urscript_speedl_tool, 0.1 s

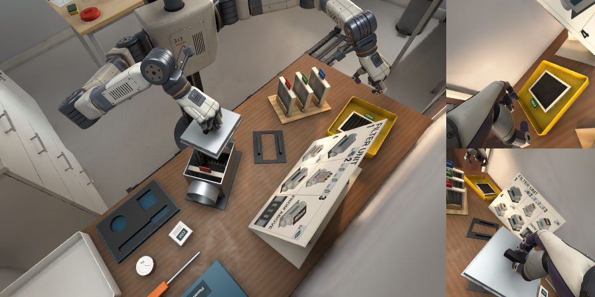R -92 567 425, 0 100 0, 89 0 -46, 10, tips 16 33 124, 24 58 125, 6 58 125, -10 43 56, -22 42 51. L 456 669 620, 13 99 10, -60 -1 80, 31, tips 16 -15 107, 16 -79 107, 6 -44 74, -10 -40 66, -21 -39 59. Base. Camera 809, -8 86 51, 100 9 0

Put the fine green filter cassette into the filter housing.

speedl(in_tool([0.000, 0.000, 0.000, 0.00, 0.00, 0.00]), a=5) # right
rq_move(255) # right
set_thumb([0.000, 0.000, 0.000]) # right
set_index([0.000, 0.000, 0.000]) # right
set_middle([0.000, 0.000, 0.000]) # right
set_ring([0.000, 0.000, 0.000]) # right
set_little([0.000, 0.000, 0.000]) # right
speedl(in_tool([0.083, 0.158, -0.122, 0.05, 0.17, 0.43]), a=5) # left
rq_move(173) # left
set_thumb([0.000, 0.000, 0.000]) # left
set_index([0.000, 0.000, 0.000]) # left
set_middle([0.000, 0.000, 0.000]) # left
set_ring([0.000, 0.000, 0.000]) # left
set_little([0.000, 0.000, 0.000]) # left
set_base([0.000, 0.000, 0.00])
